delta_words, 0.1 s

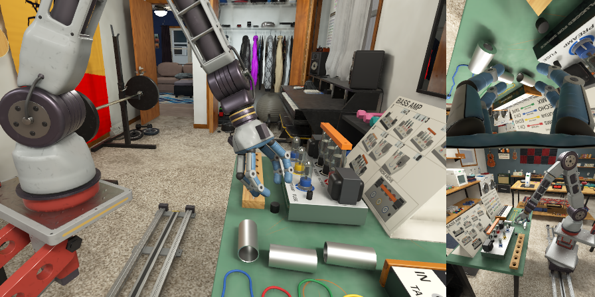R 111 277 533, 39 87 -29, 78 -15 61, 53, tips 18 -34 146, 18 35 146, -18 34 147, -18 -35 147. Camera 391, 0 34 94, 100 -1 0

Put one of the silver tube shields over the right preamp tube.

R left 15 down 10 near 14 tipaway 3 cw 9 tipleft 3 open 1t500500500i500500500m500500500r500500500
